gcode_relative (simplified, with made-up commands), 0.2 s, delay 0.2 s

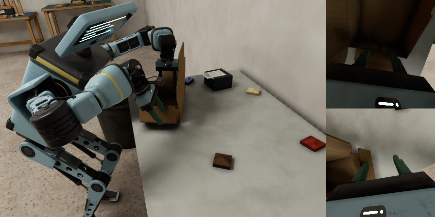R 513 -207 915, 46 5 -88, -1 -100 -6, 69. L 499 145 887, -3 0 -100, -100 3 3, 58. Base. Camera 647 -956 1396, -14 85 -51, 99 12 -7

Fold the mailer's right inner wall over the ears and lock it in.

T1 G91 G1 X3.0 Y33.2 Z-3.0 A4.1 B-0.5 C1.9 S69.8
T2 G91 G1 X0.0 Y0.0 Z0.0 A0.0 B0.0 C0.0 S58.3
